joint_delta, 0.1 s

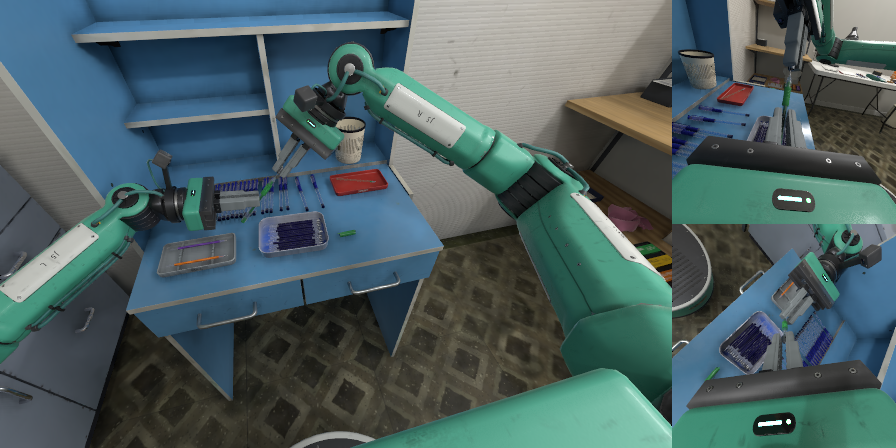R joints 79 31 -59 96 -79 81 -85, 601 -30 203, -1 63 -77, 52 66 54, 7. L joints 55 40 -55 99 -48 46 -65, 601 38 140, 2 -99 -11, -100 -2 0, 8. Torso joints 453. Base. Camera 135 -19 498, 69 -17 -70, -24 -97 0

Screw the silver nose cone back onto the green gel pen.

R495495495501491493501493 L500500500500500500500493 B500500500
